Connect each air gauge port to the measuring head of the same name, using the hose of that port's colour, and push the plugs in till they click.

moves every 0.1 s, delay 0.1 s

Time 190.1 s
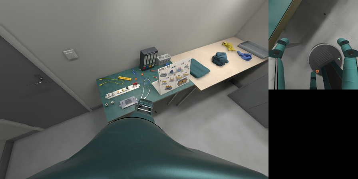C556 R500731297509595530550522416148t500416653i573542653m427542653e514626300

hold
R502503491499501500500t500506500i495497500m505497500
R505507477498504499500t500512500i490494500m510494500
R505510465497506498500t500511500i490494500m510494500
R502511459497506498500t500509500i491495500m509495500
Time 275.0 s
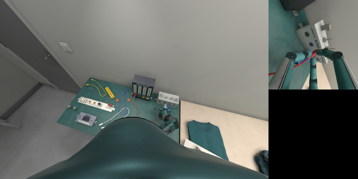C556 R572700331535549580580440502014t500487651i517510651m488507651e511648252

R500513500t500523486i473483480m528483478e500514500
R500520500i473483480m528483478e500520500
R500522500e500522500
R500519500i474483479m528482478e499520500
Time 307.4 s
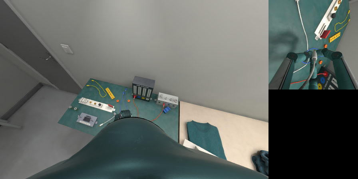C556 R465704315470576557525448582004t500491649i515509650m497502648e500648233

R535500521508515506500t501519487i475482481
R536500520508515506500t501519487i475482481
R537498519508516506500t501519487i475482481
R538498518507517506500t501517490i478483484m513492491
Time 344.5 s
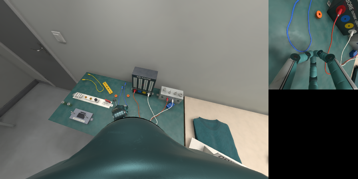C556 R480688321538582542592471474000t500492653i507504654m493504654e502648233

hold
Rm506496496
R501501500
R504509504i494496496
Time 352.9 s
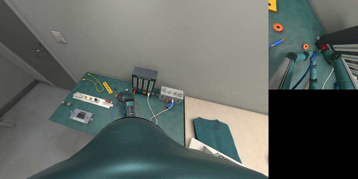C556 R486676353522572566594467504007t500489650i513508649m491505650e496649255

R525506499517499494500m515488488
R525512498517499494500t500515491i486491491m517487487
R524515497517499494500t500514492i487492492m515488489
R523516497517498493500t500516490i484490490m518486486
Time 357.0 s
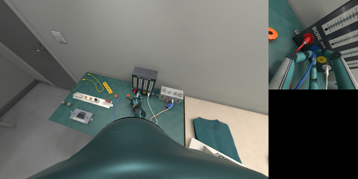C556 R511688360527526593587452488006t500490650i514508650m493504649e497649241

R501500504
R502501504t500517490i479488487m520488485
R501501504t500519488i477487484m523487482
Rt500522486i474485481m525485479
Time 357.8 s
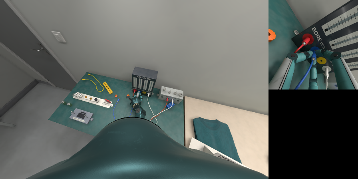C556 R511688361527525593587452488006t500490650i514508649m493504649e497649243

R503502505503496499500t500526482
R503502506503497499500
R503502507502498500500
R503501508501499500500
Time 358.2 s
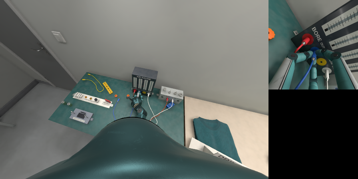C556 R512688362524522595587451490005t500491650i514508649m493504649e497649244

R503501510
R504501511
R504500512
hold
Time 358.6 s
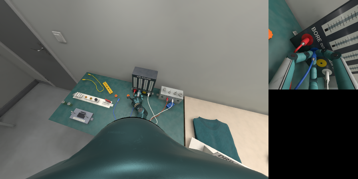C556 R513688364523521595587451490005t500491650i514508649m493504649e498649247

R503500509
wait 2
R502500507t500523485i472484479m527485477
R502500505t500509494i484491492m513493491
R501500503t500492500i500500501m494504501
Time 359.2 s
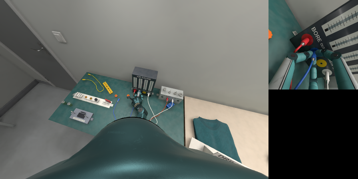C556 R513688364523521595587451490005t500490650i513508649m493504649e498649247

R500500501t500486503i507504504m487508504
R500500500t500486503i508505504m485508504
R500499499499500500500t500489503i510506505m490506503
R499493497496500501500t500493501i510506504m497502501
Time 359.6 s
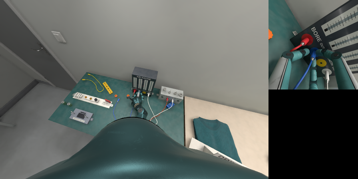C556 R512688363523521595587451490026t500477653i515509650m481511652e497649245

R497487493491501502500i510506504
R496485491488502503500t500499500i509505503
R496486489486502504500i504502501
R496487489485502504500t500504499i497498499
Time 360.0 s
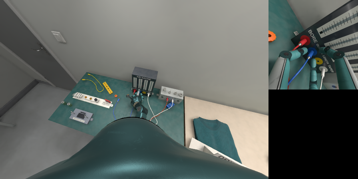C556 R511683359523535591588454495038t500472653i525515654m479512653e497649242

R497487489485503503500t500504499i495497498
R496486488486503503500
R496486487487502503500t500502500
R497491492492501502500
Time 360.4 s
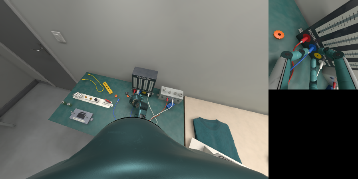C556 R509679354524552582590457501032t500475652i521512653m479512653e497649244

hold
R500500500
hold
R498500499499500501500t500498500i501501500m499501500
R487502497496500501500
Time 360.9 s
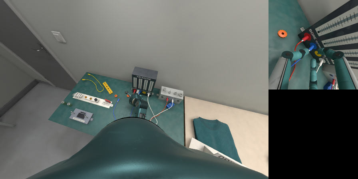C556 R509676352524558578591459503031t500477653i521512652m479512653e497649245

R475503495493500502500
R464504493491500503500
R458504492489500504500
R454504492487500504500
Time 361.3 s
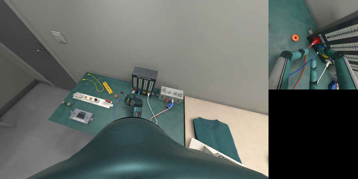C556 R499678350522566572592462506034t500475653i522513652m478513653e497649246

R454503492487500504500
R454506493487500504500
R455509494487500504500
R457511495487499504500
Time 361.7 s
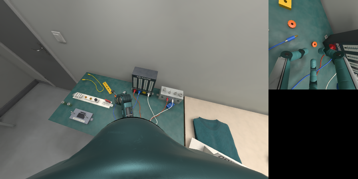C556 R477681346518581556595470513034t500475653i522513652m478513653e496649253

R461511496488499504500
R470511498490500504500
R479510499492500503500
R489506499
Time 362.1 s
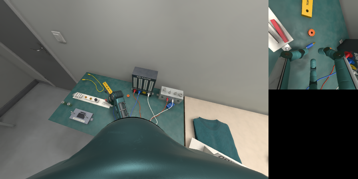C556 R463685345514589544596477517034t500475653i522513652m478513653e492647262

hold
hold
hold
R501504505494502502500
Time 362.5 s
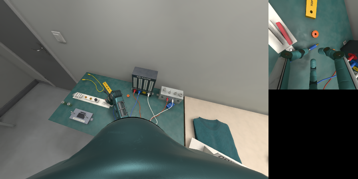C556 R460687344512591540596479518034t500475653i522513652m478513653e490647264

R502509510487505504500
R503512512484506505500
R502513510485506506500
R501513506490504504500
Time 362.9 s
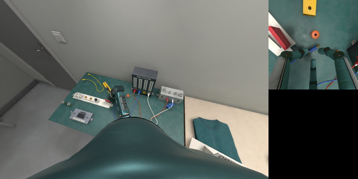C556 R461690347510596526598486515034t500475653i522513652m478513653e490644272

R501514503495502502500t500503500i498499500m503498500
R501513501t500505500i496498500m505497500
R500511501t500505500i496498500m505497500
R500507500t500505500i499500500m505497500
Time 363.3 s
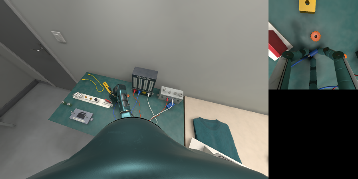C556 R461696349506599516599492512028t500478653i521512653m481511653e489642278

Rt500505500m505497500
Rt500505500m505497500
Rt500505500i499500500m505497500
Rt500501500m505497500
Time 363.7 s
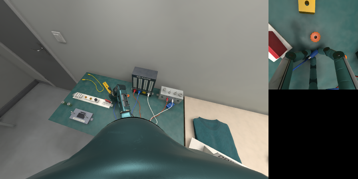C556 R461697350506598517599492512021t500484653i522513653m487507653e489642278

Rt500502499i497498499m503498499
Rt500505497i492495497m506496496
Rt500509496i488493495m510495494
R500502498t500512494i484491492m514492491
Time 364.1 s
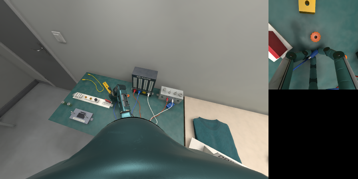C556 R461697350506598517599492512019t500485652i522512652m489507653e489642278

R501491498502500499500t500519490i475485486m523487484
R504477498505499499500t500525485i470483481m529483476
R512468495508499498500t500524485i477487485
R522466492510499496500t500515492i483490490m514492490
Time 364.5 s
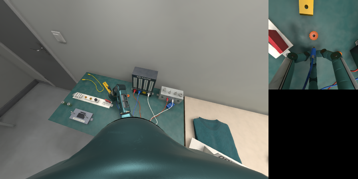C556 R461692349507598520599490512000t500491650i512507648m499501646e490643275

R533471489511499496500t500515491m515491489
R542477489510499496500t500496503i507504506m493504506
R546484489509499496500t500500502i504502505m496503505
R538490491507500497500i502501504m497502505
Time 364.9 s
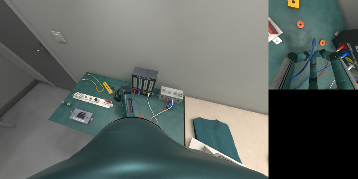C556 R477679345512592537598483512002t500489652i511507650m497502649e494646266

R520497495504500498500t500505500i498499501m500500502
Rt500505500i496498500m503498501
Rt500506500i495497500m504498500
R500500500500500500500t500507499i495497500m505497500
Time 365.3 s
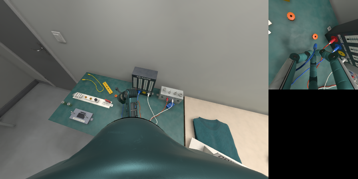C556 R485677343514590541597480511002t500491654i511506653m495503653e496648260

Rt500508498i494497499m505497499
Rt500508498i493496499
R500500500i492496498
Rt500508497i491495498
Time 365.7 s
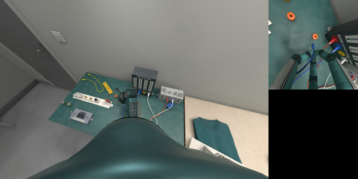C556 R485677342514590542597480511000t500492656i509505655m495503655e496648260

Rt500514493i487493492m513492492
Rt500524486i475486482m525485481
Rt500532478i466480469m535480468
Rt500533477i465480468m536479466
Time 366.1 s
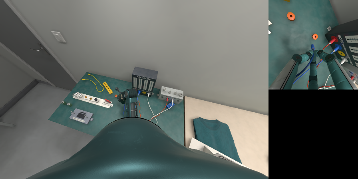C556 R485677342514590542597480511000t500493655i507504654m495503655e497648260

hold
hold
R494501501503500499500t500529481i470483475m531482473
R486501501507501496500t500526484i473484479m528484477
